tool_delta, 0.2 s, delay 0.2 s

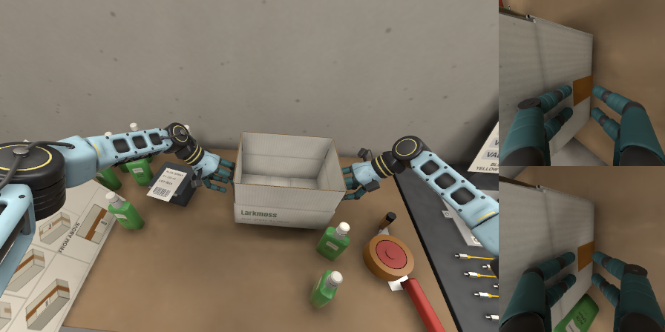R 263 568 398, -62 78 5, 78 62 -7, 23, tips 18 -17 130, 19 22 131, -19 22 131, -19 -17 129. L -65 569 427, 62 79 -6, -78 62 6, 28, tips 18 22 131, 19 -22 131, -19 -21 131, -19 22 131. Base. Head 0 49. Camera 647, 0 75 66, 100 0 0

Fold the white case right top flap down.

R501510503499500500505t500495501i500500501m500500500r500495502 L501510503500500500508i500492501m500488502r500500500 B500500500 E500500
